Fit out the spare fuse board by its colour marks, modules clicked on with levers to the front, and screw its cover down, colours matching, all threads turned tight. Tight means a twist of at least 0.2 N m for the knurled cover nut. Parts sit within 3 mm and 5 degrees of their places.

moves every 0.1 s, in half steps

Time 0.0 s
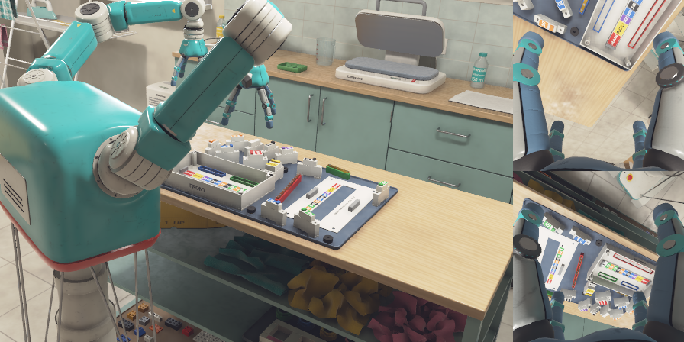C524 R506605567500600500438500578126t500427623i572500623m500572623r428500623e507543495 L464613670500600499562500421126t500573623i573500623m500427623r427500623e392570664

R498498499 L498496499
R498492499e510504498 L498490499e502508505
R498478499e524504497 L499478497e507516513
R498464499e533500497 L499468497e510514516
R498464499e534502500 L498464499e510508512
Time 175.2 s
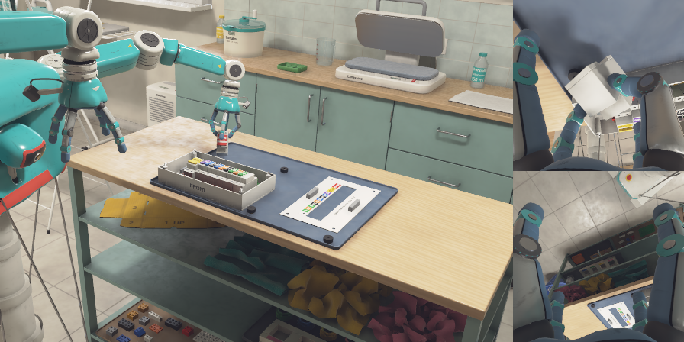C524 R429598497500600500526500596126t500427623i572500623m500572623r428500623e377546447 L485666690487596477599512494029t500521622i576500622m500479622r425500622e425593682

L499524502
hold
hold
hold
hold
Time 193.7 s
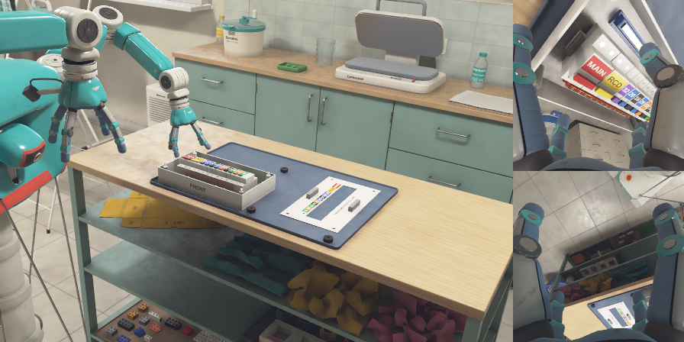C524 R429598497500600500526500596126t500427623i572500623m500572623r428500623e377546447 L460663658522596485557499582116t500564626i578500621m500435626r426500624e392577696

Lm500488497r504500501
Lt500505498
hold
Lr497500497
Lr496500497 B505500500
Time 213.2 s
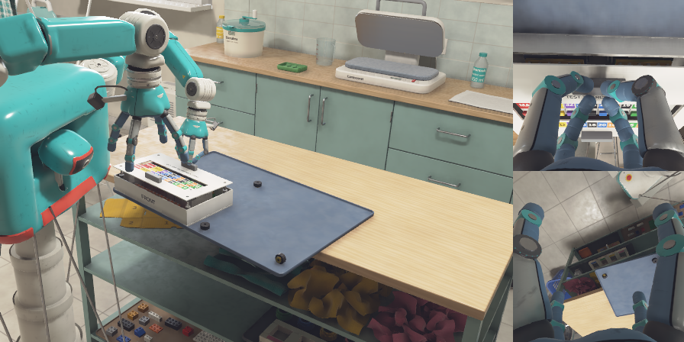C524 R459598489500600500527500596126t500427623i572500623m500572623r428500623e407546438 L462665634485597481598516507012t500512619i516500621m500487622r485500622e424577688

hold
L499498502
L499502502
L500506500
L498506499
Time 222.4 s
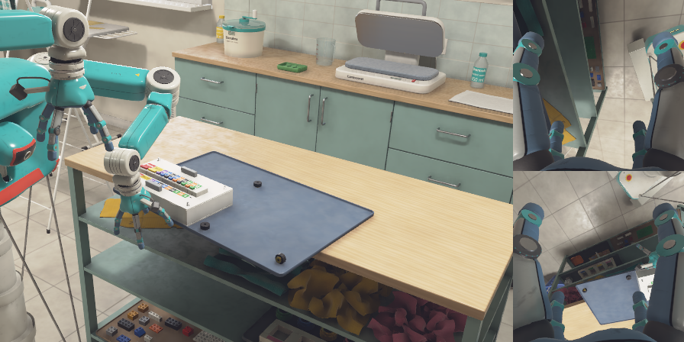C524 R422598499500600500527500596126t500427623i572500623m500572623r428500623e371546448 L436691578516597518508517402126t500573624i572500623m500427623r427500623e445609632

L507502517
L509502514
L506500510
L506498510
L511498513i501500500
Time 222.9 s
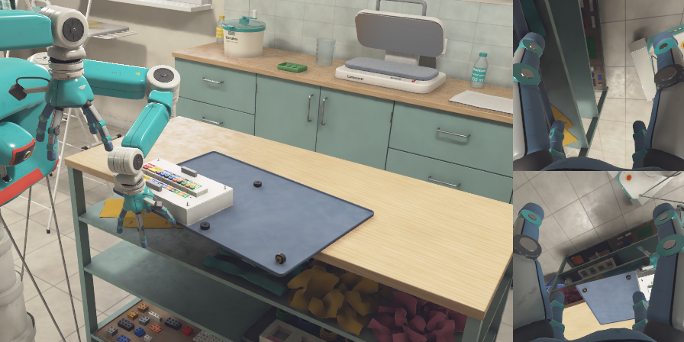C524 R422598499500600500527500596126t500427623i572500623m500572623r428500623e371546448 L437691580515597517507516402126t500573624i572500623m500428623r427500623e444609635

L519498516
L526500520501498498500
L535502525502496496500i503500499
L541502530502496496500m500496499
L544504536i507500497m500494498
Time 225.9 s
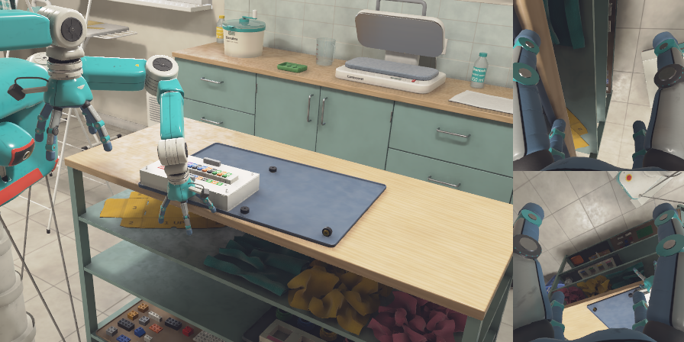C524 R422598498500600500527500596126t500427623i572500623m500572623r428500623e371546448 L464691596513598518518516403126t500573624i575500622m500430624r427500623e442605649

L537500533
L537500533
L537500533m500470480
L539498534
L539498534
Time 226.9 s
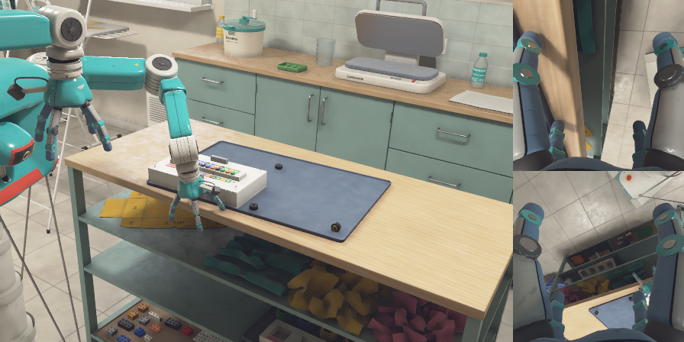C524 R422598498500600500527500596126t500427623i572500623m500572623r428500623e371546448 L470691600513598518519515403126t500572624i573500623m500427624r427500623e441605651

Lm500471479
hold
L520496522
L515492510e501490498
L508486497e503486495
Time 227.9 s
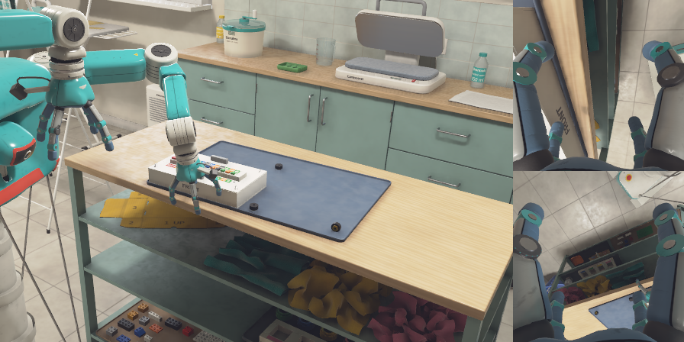C524 R422598499500600500527500596126t500427623i572500623m500572623r428500623e371546448 L470674598515597519514516402116t500561624i561500623m500432622r439500624e441596651

L494404508500498500500t500495500i489500500m500518503r511500500
L492418537496480503500t500496500i488500500m500514501r511500500
L494436569494462503500t500497500i488500500m500513501r511500500
L493464596494450503500t500496500i488500500m500512500r511500500
L493488609494442503500t500494500i488500500m500511500r511500500
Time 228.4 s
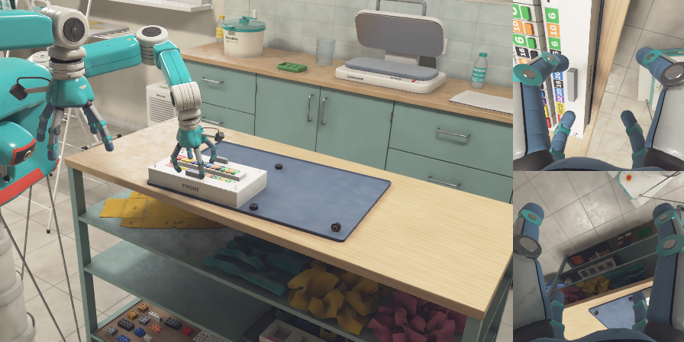C524 R422598499500600500527500596126t500427623i572500623m500572623r428500623e371546448 L469658615508598518543513410089t500555624i545500623m500453624r454500624e434586665

L492500615492438503500t500492500i488500500m500511500r511500500
L491502617490438502500t500490500i488500500m500512500r512500500e441490571
L491502617490440502500t500490500i488500500m500512500r512500500e437486564
L492502615491440500500t500491500i495500500m500512500r512500500
L491504617492440498500t500489500i494500500m500506500r506500500
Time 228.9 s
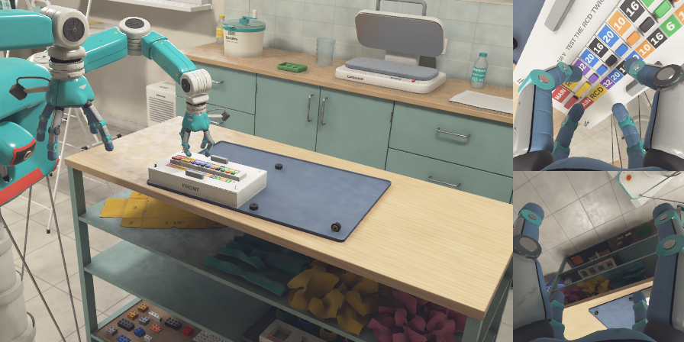C524 R422598499500600500527500596126t500427623i572500623m500572623r428500623e371546448 L466660647498599511585508448059t500541624i531500623m500469624r470500624e417583684

L493506618492440498500t500488500i496500500m500506500r505500500
L492510615493440496500t500487500
L493518613494440495500t500489496i484500494m500518494r517500494
L491526613494442495500t500496500i499500500m500501500r501500500
L492530606494446495500t500499500r498500500
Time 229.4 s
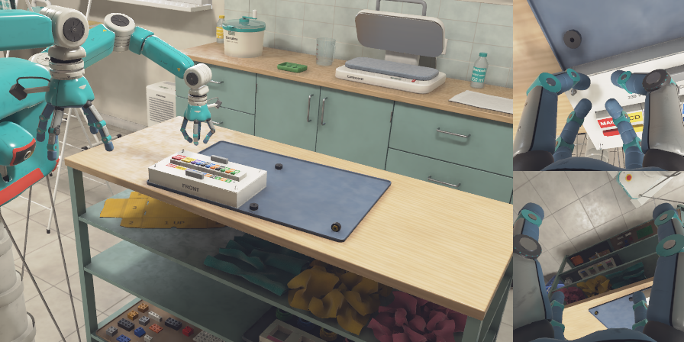C524 R422598499500600500527500596126t500427623i572500623m500572623r428500623e371546448 L464665678498600502600502502034t500527622i522500621m500479622r479500622e402582694

L494524585496456495500m500493502
L496516559497468496500
L498506530499484497500
L497500510
hold
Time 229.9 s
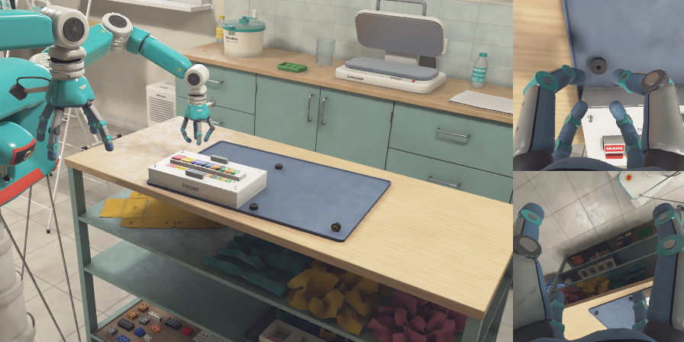C524 R422598499500600500527500596126t500427623i572500623m500572623r428500623e371546448 L464668689500600500598500522040t500527623i526500623m500473623r473500623e399583695

hold
L500518500
L500542500497500501500t500497500i498500500m500502500r502500500
L500558500496500503500t500496499i494500498m500506498r505500498
L502562501t500498500i498500500m500502500r502500500
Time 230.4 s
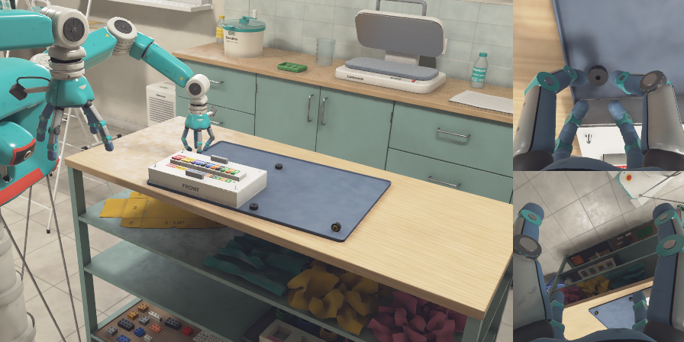C524 R422598499500600500527500596126t500427623i572500623m500572623r428500623e371546448 L464679689499600498598502522035t500524623i524500623m500476622r476500622e402586694

L500552500t500496499i493500498m500507498r506500498
L498538499t500500501i501500501m500499501r499500501e520516492
L497518501r499500501e512506495
L500502500e504498497
L501498503501500498500t500501500
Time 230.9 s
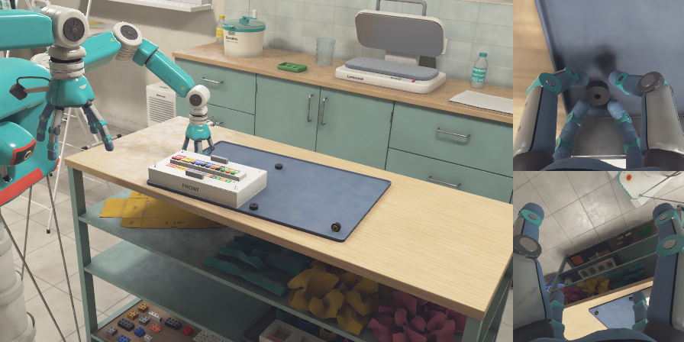C524 R422598499500600500527500596126t500427623i572500623m500572623r428500623e371546448 L464686689499600498598501522034t500524624i524500623m500476623r476500623e406589693

L503498506504500497500
L504498509
L504496509
hold
hold
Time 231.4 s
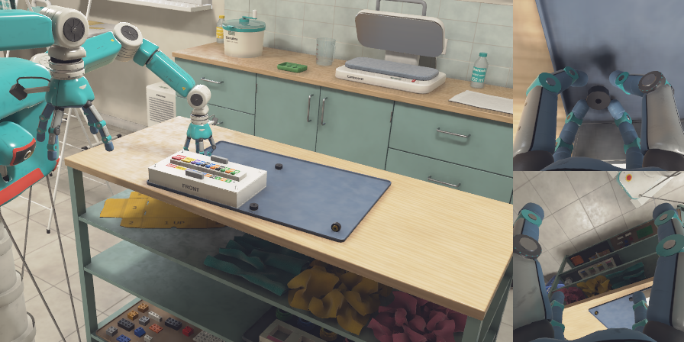C524 R422598499500600500527500596126t500427623i572500623m500572623r428500623e371546448 L465686691500600500598500522035t500524623i524500623m500476623r476500623e406589693

L494498495
L492498489
L493496492
hold
hold
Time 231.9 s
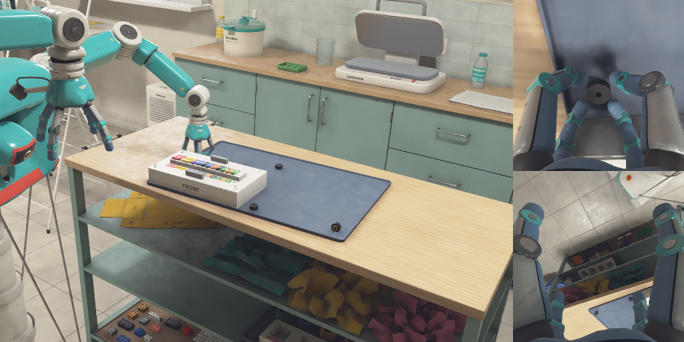C524 R422598499500600500527500596126t500427623i572500623m500572623r428500623e371546448 L464686689500600500598500522035t500524623i524500623m500476623r476500623e405589693

L500498500t500495500i495500500m500504500r504500500
Lm500505500r505500500
Lt500494500i494500500m500505500r505500500
Lt500495500i495500500m500505500r505500500
Lt500498499i497500499m500503499r503500499
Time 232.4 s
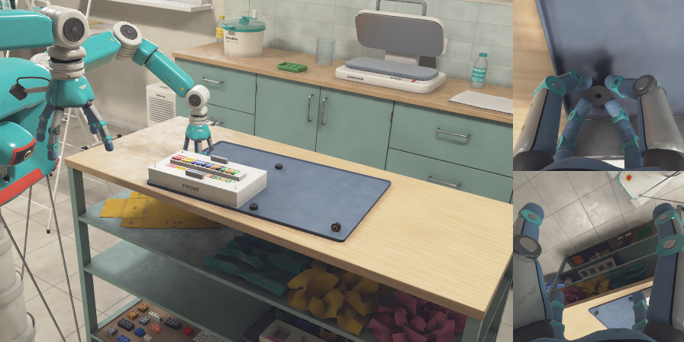C524 R422598499500600500527500596126t500427623i572500623m500572623r428500623e371546448 L464686689500600500598500522023t500518623i518500624m500481623r481500623e406589693

Lt500493497i490500496m500510496r510500496
Lt500489495i484500492m500516493r515500493
Lt500488494i483500491m500517492r516500492
Lm500516492r516500492
Li483500491
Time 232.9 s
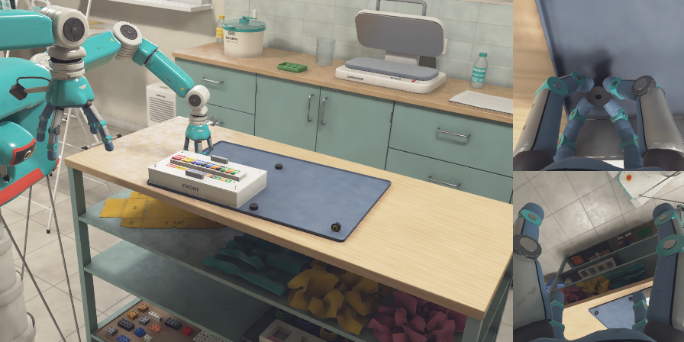C524 R422598499500600500527500596126t500427623i572500623m500572623r428500623e371546448 L464686689500600500598500522019t500516622i516500622m500484623r484500622e406589693

Lm500516491
Lt500489494m500517491r517500491
hold
L499492502t500488494i482500490
L498470499m500518490
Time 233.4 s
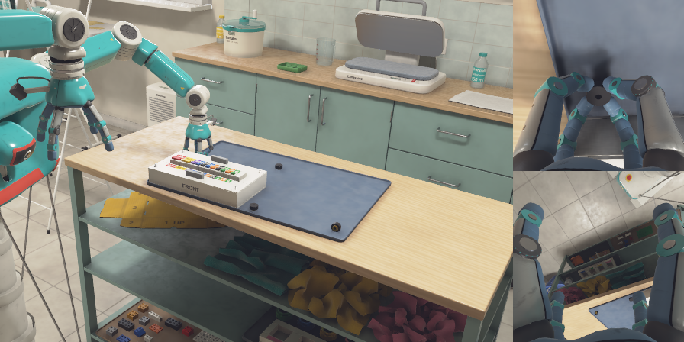C524 R422598499500600500527500596126t500427623i572500623m500572623r428500623e371546448 L464685689500600500598500522019t500516622i516500622m500484622r484500622e405589693

L494444495501498498500
L483426480501480498500
L471424460500456500500
L457442439499434502500
L449462424499420502500
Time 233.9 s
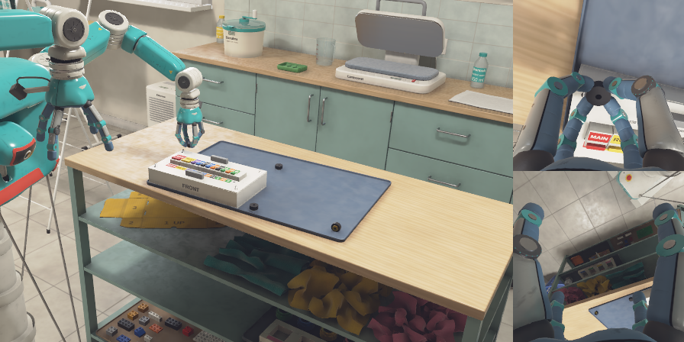C524 R422598499500600500527500596126t500427623i572500623m500572623r428500623e371546448 L458669681500600501587499550019t500516622i516500622m500484622r484500622e396581696

L446478422500414500500
L447486425500412500500
L448492426497412501500
L449496424497412501500
L447498425500412500500
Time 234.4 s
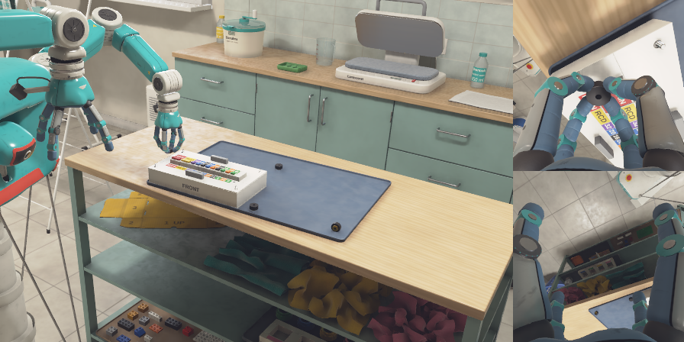C524 R422598499500600500527500596126t500427623i572500623m500572623r428500623e371546448 L443666657500600500515500599019t500516622i516500622m500484622r484500622e391579697

L450498427500416500500
L459498440500432500500
L471500460499452502500
L486500479499474502500
L495498493
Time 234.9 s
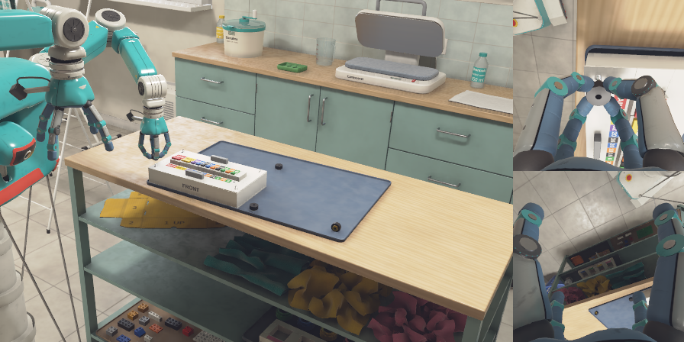C524 R422598499500600500527500596126t500427623i572500623m500572623r428500623e371546448 L435666645499600500470499595019t500516622i516500622m500484622r484500622e394580696

L498496499498498499500
hold
L499498502500500500500
L499500502
L500510500500498500500i482501490r518501490
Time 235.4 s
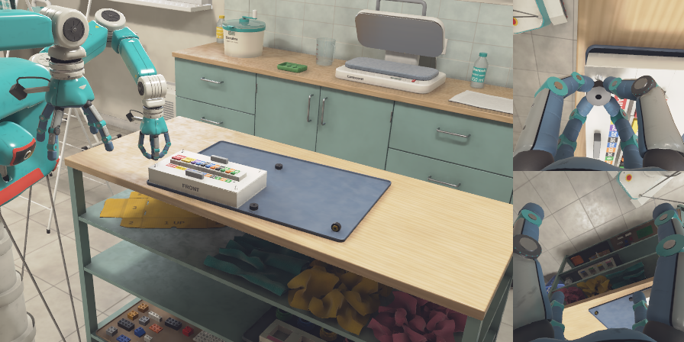C524 R422598499500600500527500596126t500427623i572500623m500572623r428500623e371546448 L435666645500600500469500595019t500516622i516500622m500484622r484500622e394579696

L500518500500496500500
L499518502
L500514500
L498512499
L498510499
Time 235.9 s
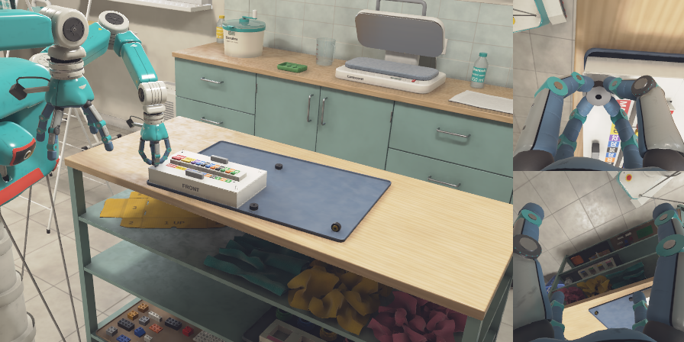C524 R422598499500600500527500596126t500427623i572500623m500572623r428500623e371546448 L435671646500600500467500595019t500516622i516500622m500484622r484500622e397581696

L498506499
hold
hold
hold
L499502497500546500500
L499502497500592500500i483501491m500517491r517501491
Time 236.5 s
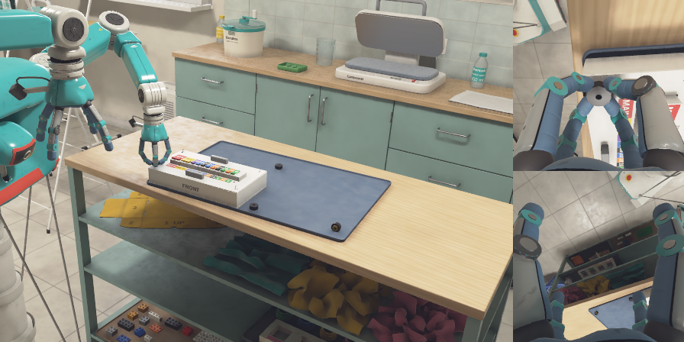C524 R422598499500600500527500596126t500427623i572500623m500572623r428500623e371546448 L435671646500600500490500599019t500516622i516500622m500484622r484500622e397581696

L498500499500610500500
L498502499500612500500i482501491r517501491
L499502497500612500500i482501491r517501491e504496497
L499502497500612500500i482501491r517501491
L499502497500614500500i482501491r517501491
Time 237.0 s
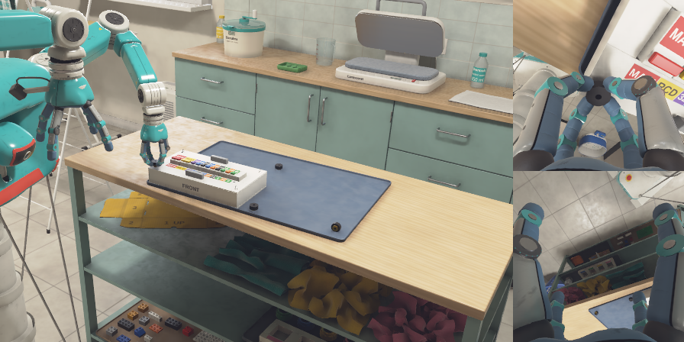C524 R422598499500600500527500596126t500427623i572500623m500572623r428500623e371546448 L435671646501600500581499559019t500516622i516500623m500484622r484500622e397581695

L498502499500614500500i482501490r517501491
L498502499500612500500i482501490r517501491
L499502497500612500500i482502490r517502491
L498502499500612500500i482502490r517502491
L498502499500612500500i482502490r517502491
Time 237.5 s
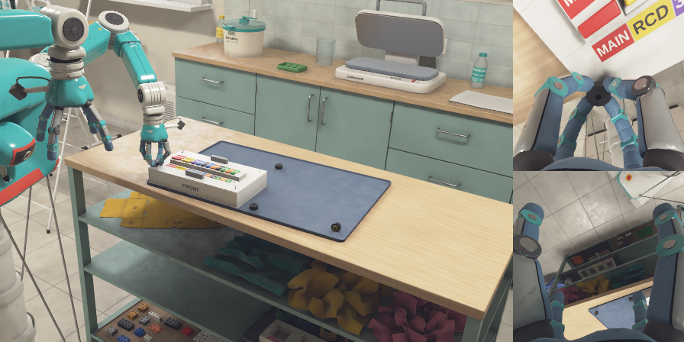C524 R422598499500600500527500596126t500427623i572500623m500572623r428500623e371546448 L435671646501600500592499460019t500516622i516500622m500484622r484500622e396581696

L498502499502612501500i482502491r517502491
L498502499501612503500i482502491r517502491
L498502499499614502500i482502491r517502491
L498502499500612500500i482502490r517502491
L498502499500612500500i482502490r517502491
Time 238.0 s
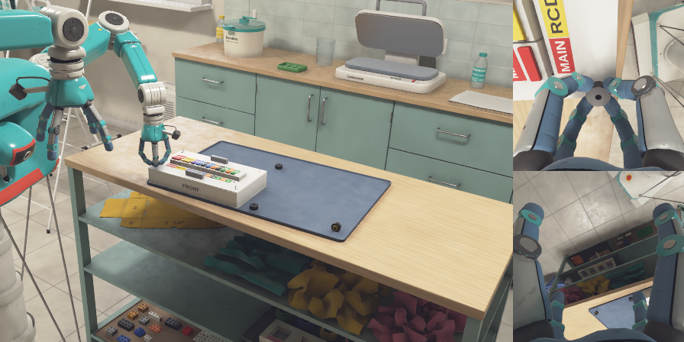C524 R422598499500600500527500596126t500427623i572500623m500572623r428500623e371546448 L435671646501600500511500401019t500516622i516500622m500484622r484500622e396581696

L498502499499612502500i482502490r517502491e507496495
L498502499499612502500i482502491r517502491
L498502499500612500500i482502491r517502491
L498502499500612500500i482502491r517502491
L498502499500612500500i482502491r517502491
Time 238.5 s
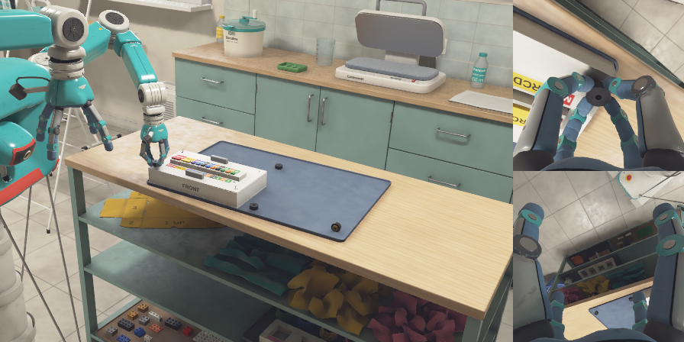C524 R422598499500600500527500596126t500427623i572500623m500572623r428500623e371546448 L435671646500600500420500441019t500516622i516500622m500484622r484500622e397581695

L498502499500612500500i482502491r517502491
L498502499499612502500i482502491r517502491
L498502499501614503500i483502491r518502491
L498502499502614501500t500491495i487502493m500513493r513502493
L498502499500612500500t500497498i495501498m500505498r505501498
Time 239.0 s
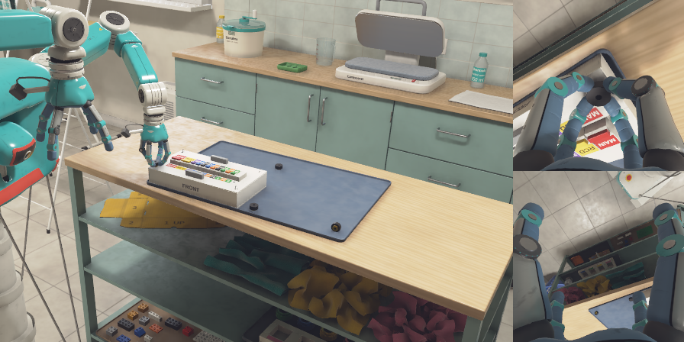C524 R422598499500600500527500596126t500427623i572500623m500572623r428500623e371546448 L435672646500600500408500540019t500516622i516500622m500484622r483500622e397581695

L498502499500604500500t500501500i501500500m500499500r499500500
L498502499500566500500t500502500i502500500m500498500r498500500
L498502499500518500500t500503500i503500500m500497500r497500500
L500500500500458500500t500504500i504500500m500496500r496500500
L500498500500408500500t500507500i507500500m500493500r493500500
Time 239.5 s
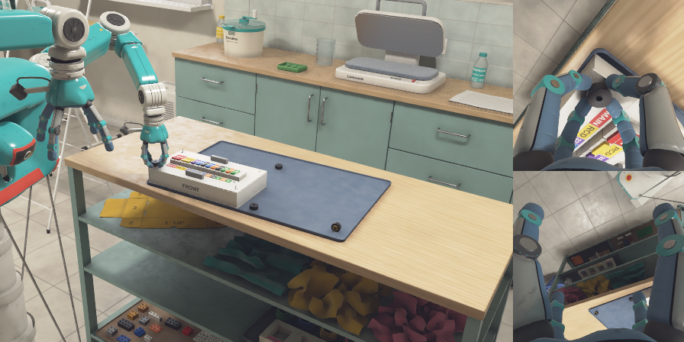C524 R422598499500600500527500596126t500427623i572500623m500572623r428500623e371546448 L435672645500600500415500553027t500520622i519500623m500480622r479500622e397582695

L498496499500386500500i507500501m500494501r495500501
L498496499500382500500t500504501e501494498
L499498502500382500500
L500496500498382499500r499500500
L497498501498380499500
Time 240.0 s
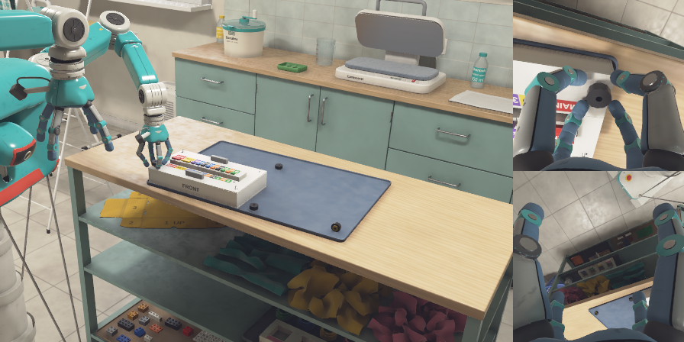C524 R422598499500600500527500596126t500427623i572500623m500572623r428500623e371546448 L435672645500600499415499448037t500526623i525500623m500475623r475500623e397581695

L497498501500380500500
L499498502500382500500
L500496500500382500500
L500496500500382500500
L498498499500382500500
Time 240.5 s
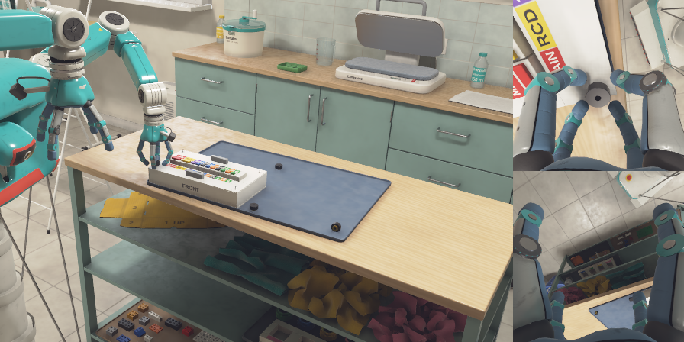C524 R422598499500600500527500596126t500427623i572500623m500572623r428500623e371546448 L435672645500600499510499401037t500526623i525500623m500475623r474500623e397581696

L497498501500380500500
L497496501501380498500
L500496500501382498500
L500498500500382500500e507496495
L500498500500382500500
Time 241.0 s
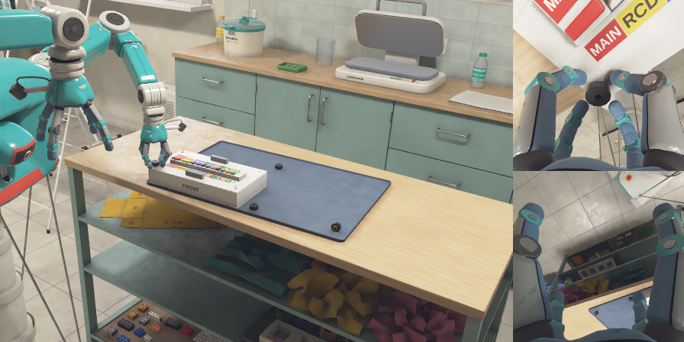C524 R422598499500600500527500596126t500427623i572500623m500572623r428500623e371546448 L435672645500600500594500466037t500526623i525500623m500475623r474500623e397581695

L500496500500382500500
L497498501500380500500
L497498501500380500500
L498498499500382500500
L500496500500382500500
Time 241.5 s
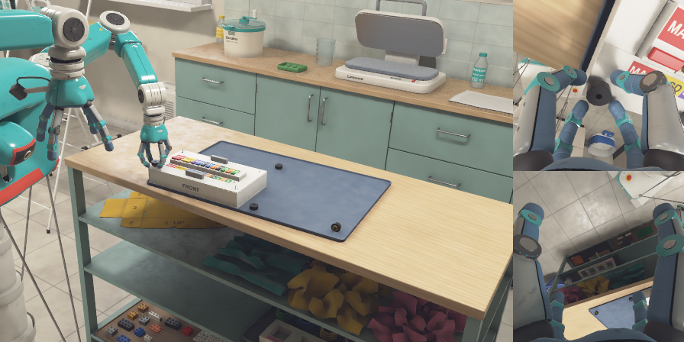C524 R422598499500600500527500596126t500427623i572500623m500572623r428500623e371546448 L435672645500600500571500570037t500526623i525500623m500475623r474500623e397581695

L500496500500382500500
L497498501500382500500t500495500i495500500m500504500r504500500
L497498501500382500500t500494500i494500500m500505500r510500500
L500496500501390498500t500494500m500505500r505500500
L500498500500430500500t500494500i494500500m500505500r505500500
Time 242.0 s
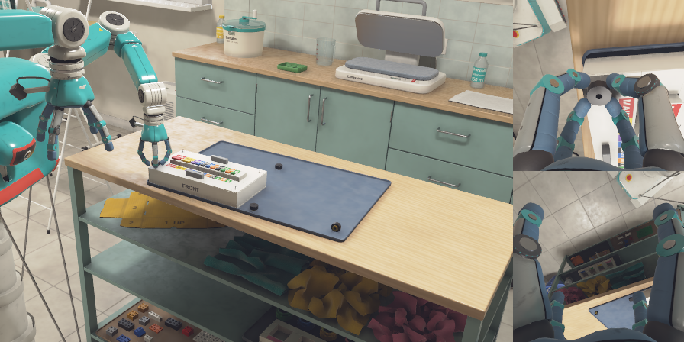C524 R422598499500600500527500596126t500427623i572500623m500572623r428500623e371546448 L435671645500600500475499597027t500520623i520500623m500479623r481500623e397582696

L498498499500474500500i495500500m500505500r504500500
L498498499500494500500t500497499i496500499m500503499r504500499
Lt500494496i491500495m500508495r510500495
Lt500489494i486500492m500513493r515500492
Lt500488493i484500491m500515492r517500491
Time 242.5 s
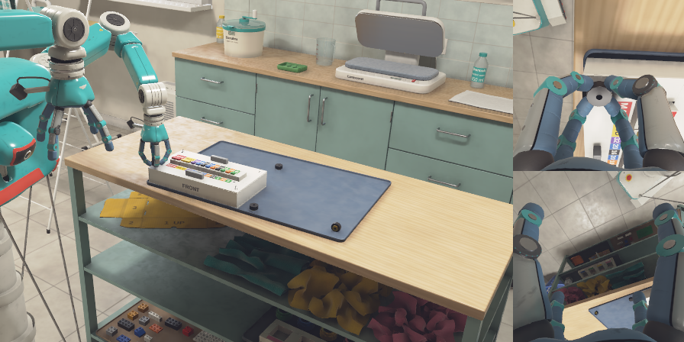C524 R422598499500600500527500596126t500427623i572500623m500572623r428500623e371546448 L435672645499600500470499595020t500517623i517500623m500484622r483500623e397582696

L498496499500508500500t500485492i479500488m500519490r522500488
L498496499500546500500t500479487i472500481m500526483r529500480
L498496499500588500500t500476484i468500476m500530478r533500475
L498494499500606500500t500477485i469500477m500529480r532500476e501494498
L498494499500610500500t500476484i469500476m500529478r532500475
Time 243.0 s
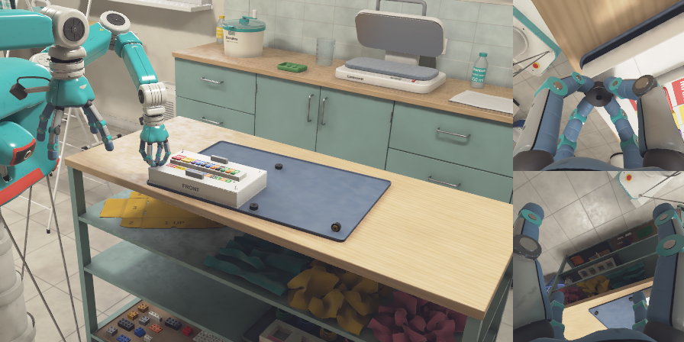C524 R422598499500600500527500596126t500427623i572500623m500572623r428500623e371546448 L435672646500600501534500594018t500516622i516500622m500485621r484500622e397581695

L498494499500610500500t500479486i471500479m500527481r530500478
L498494499500610500500t500481489i474500483m500524485r527500482
L498494499500610500500t500478486i470500478m500527481r531500478
L498494499500610500500t500475483i467500473m500531476r534500473
L498494499500610500500t500474482i466501472m500532475r535500471
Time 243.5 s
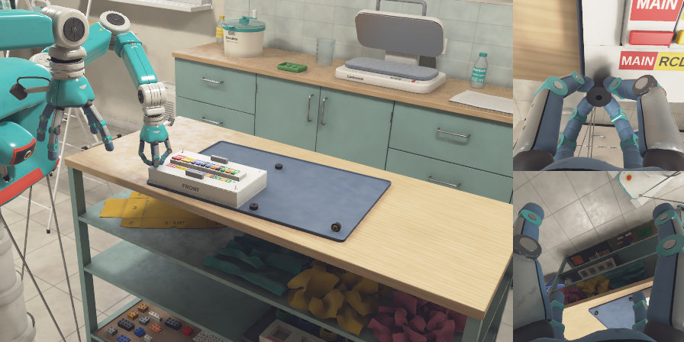C524 R422598499500600500527500596126t500427623i572500623m500572623r428500623e371546448 L435672646500600501598500519018t500516622i516500622m500485621r484500622e397581696

L499494497500610500500
L499494497500612500500
L498494499500612500500i466501472r535501472
L499494497500610500500
L499494497500610500500
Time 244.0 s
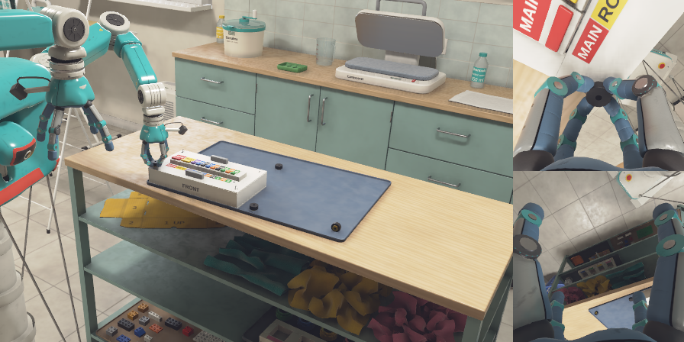C524 R422598499500600500527500596126t500427623i572500623m500572623r428500623e371546448 L435672646501600500565500424018t500516622i516500622m500485621r485500622e397582696

L499494497499610502500e501494498
L499494497499610502500
L499494497500612500500
L498494499498610499500t500476483i466501473r535501472
L498494499498610499500
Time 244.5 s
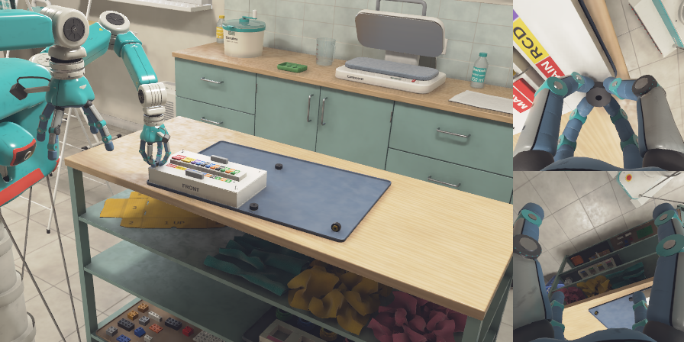C524 R422598499500600500527500596126t500427623i572500623m500572623r428500623e371546448 L435672646500600499468499405018t500516622i515500622m500485621r484500622e397581696

L498494499500610500500
L498494499500610500500
L498496499500610500500t500475483i466501472r535501471
L498496499500610500500t500477485i469501476m500529479r533501475
L498494499502610501500t500482490i475501483m500523486r527501482
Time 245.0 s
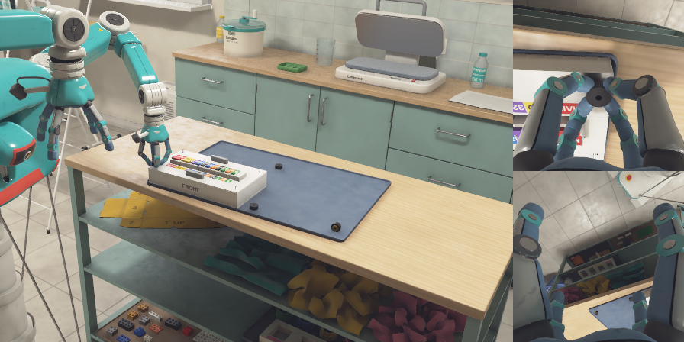C524 R422598499500600500527500596126t500427623i572500623m500572623r428500623e371546448 L435672646500600499402500480018t500516622i515500622m500485621r484500622e397582696

L498494499502610501500i475501483r527501482
L498496499500610500500t500486492i480501488m500518490r521501487e505494496
L498496499500612500500t500495497i493500496m500507497r508500496
L498496499500604500500t500501500i501500500m500499500r499500500
L498496499500566500500t500501500i502500500m500498500r499500500
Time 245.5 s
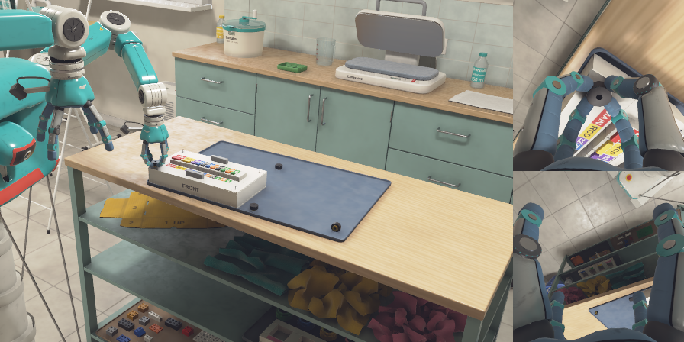C524 R422598499500600500527500596126t500427623i572500623m500572623r428500623e371546448 L435672645500600500429500570022t500518622i517500622m500483622r482500623e398581695

L498496499500516500500t500502500i503500500m500497500r498500500
L497496501500454500500t500503500i503500500m500496500r497500500
L497498501500406500500t500506500i506500501m500494501r493500500
L497498501500386500500t500506500i506500501m500494501r493500500
L500498500500382500500m500495501r495500500
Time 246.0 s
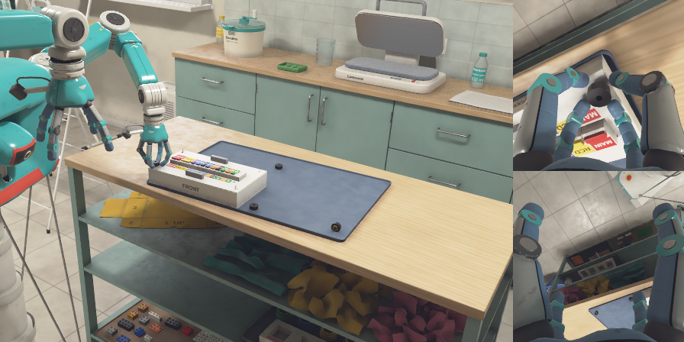C524 R422598499500600500527500596126t500427623i572500623m500572623r428500623e371546448 L435672645499600500401499513034t500525623i523500623m500477622r476500623e397581695

L500498500500380500500i503500500
L500498500500380500500i502500500
L499498502500382500500
L497498501501382498500
L497496501501382498500
